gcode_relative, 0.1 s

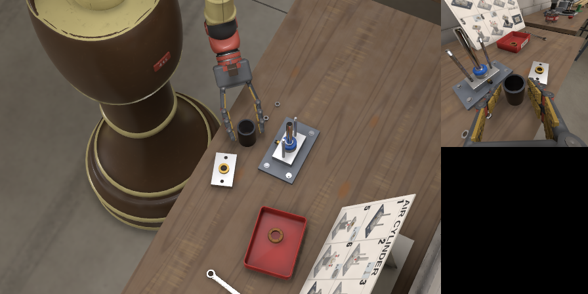R 482 12 48, 66 -47 -59, -58 -82 0, 64. Camera 1104 -602 1767, -34 28 -90, 75 66 -8

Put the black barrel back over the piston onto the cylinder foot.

G91 G1 X0.0 Y0.0 Z0.0 A0.0 B0.0 C0.0 S41.5
